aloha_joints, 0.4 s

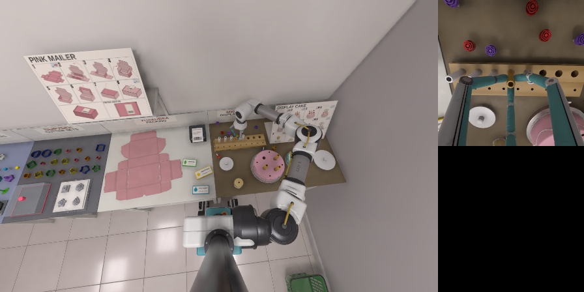R joints 92 35 -110 76 -85 71 -26, 598 -154 81, 1 0 -100, -41 -91 -1, 12, tips 0 -13 198, 11 6 198, -11 6 198. Torso joints 405. Base. Camera 50 -9 1108, 42 -1 -91, -3 -100 0
[1.601, 0.604, -1.927, 1.328, -1.478, 1.231, -0.446, 0.07, 0.000, -0.013, 0.198, 0.011, 0.006, 0.198, -0.011, 0.006, 0.198, 0.405, 0.000, 0.000, 0.000]

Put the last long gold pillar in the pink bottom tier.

[1.657, 0.633, -1.909, 1.376, -1.460, 1.287, -0.435, 0.00, 0.000, 0.000, 0.193, -0.007, -0.004, 0.190, 0.007, -0.004, 0.191, 0.405, 0.000, 0.000, 0.000]
